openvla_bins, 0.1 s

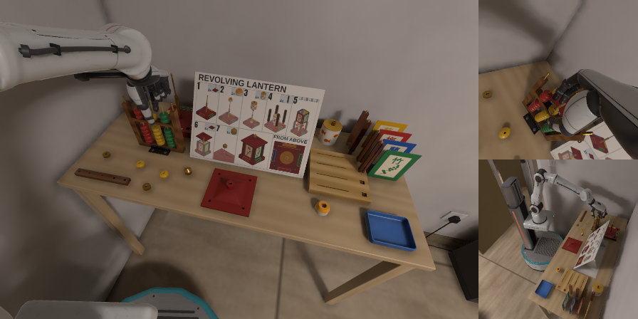R -295 -156 729, -3 65 76, -22 -74 63, 46, tips 21 33 176, 34 100 178, 9 100 178, -14 57 94, -30 55 85. Camera 622, 3 -66 -75

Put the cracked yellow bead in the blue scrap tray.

128 128 128 128 128 128 87 128 128 128 128 128 128 128 128 128 128 128 128 128 128 128
